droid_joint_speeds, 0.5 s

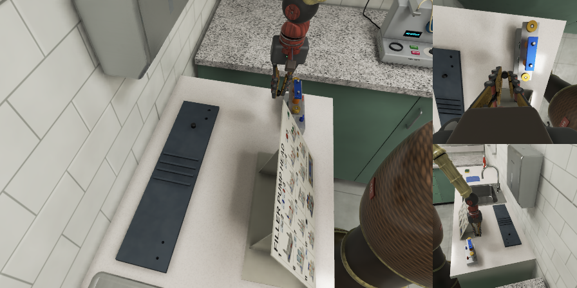R joints 21 16 34 98 -5 29 59, 521 -203 171, 2 -6 -100, -97 -25 -1, 14. Torso joints 434. Base. Camera 480 479 779, 21 -56 -81, -94 -33 -1

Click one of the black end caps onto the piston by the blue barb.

[0.19, -0.14, 0.04, 0.17, -0.01, -0.07, -0.07, 0.95, 0.000, 0.000, 0.000, 0.000]
